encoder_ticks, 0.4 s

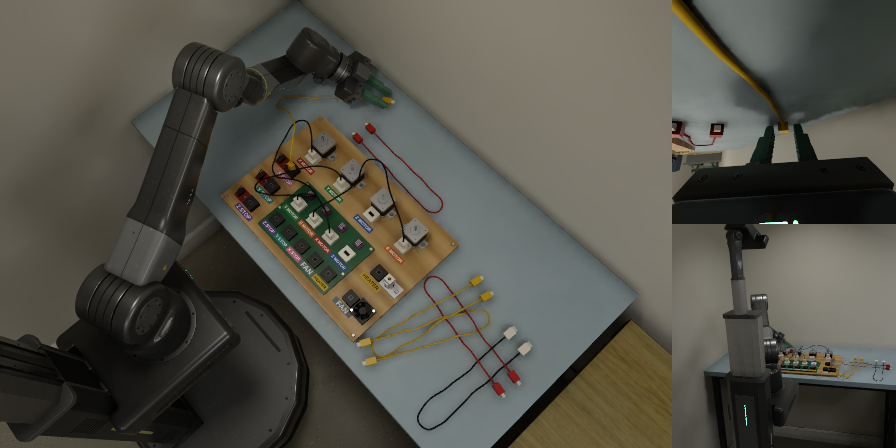R joints -22 75 56 -65 59 -59, 795 84 18, 43 -66 -62, 84 54 0, 27. Torso joints 431. Base. Camera 230 -498 1237, 20 32 -93, 74 -67 -7
1795,2903,2691,1310,2714,1378,27,431,0,0,2048

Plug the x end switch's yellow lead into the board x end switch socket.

1795,2904,2691,1309,2715,1379,0,431,0,0,2048
